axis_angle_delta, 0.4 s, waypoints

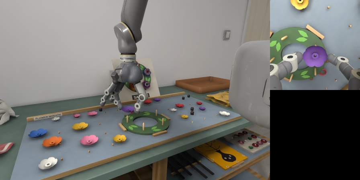R 577 10 94, 0 0 -100, 92 39 0, 54, tips 0 -39 176, 30 110 168, 0 38 178, -30 111 168. Base. Camera 79 352 327, 77 -58 -27, -60 -80 0

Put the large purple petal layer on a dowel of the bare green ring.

position: -0.3 0.8 -0.8; rotation: 0.03 0.13 -0.99 2.8; gripper: 3.9; thumb: 0.0 0.2 0.0; index: 0.0 0.0 0.0; middle: 0.0 -0.4 -0.1; ring: 0.0 0.5 -0.4
base: 0.0 0.0 0.0
